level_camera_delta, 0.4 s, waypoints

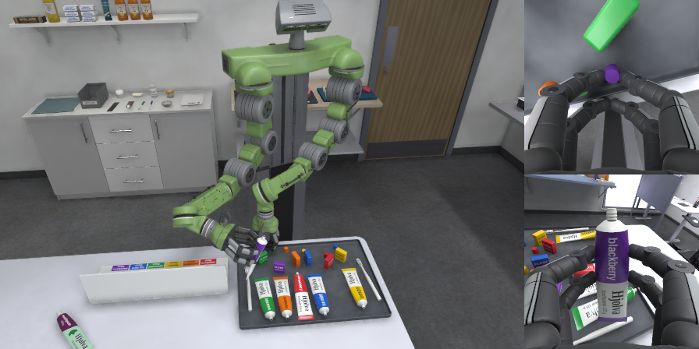R -28 816 815, 90 27 -34, -30 -21 -93, 31, tips 18 -23 146, 18 24 146, -18 26 146, -18 -26 146. L -1 985 1012, 0 100 0, -98 0 22, 12, tips 18 14 146, 18 -14 146, -18 -7 143, -18 5 143. Base. Camera 1005, -1 55 84, 100 1 0

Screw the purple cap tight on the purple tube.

R500500500500500500485t500512496i500484495m500481494r500519494 L501499501500500500488t500494498i500510497m500501500r500499500 B500500500
